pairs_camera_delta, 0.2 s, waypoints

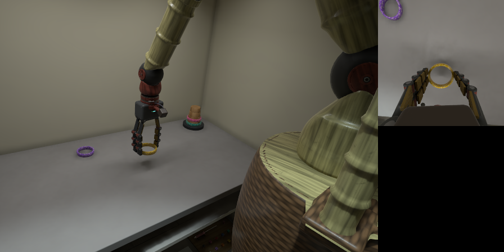R -159 74 937, -12 90 42, 71 -22 67, 72. Base. Camera 1432, 11 -90 -43

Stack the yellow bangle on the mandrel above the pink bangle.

position x=+26 y=-31 z=+45 rotation rx=+0.4 ry=+0.2 rz=-0.2 grip=-6 | base forward=+0 left=+0 turn_left=+0.0
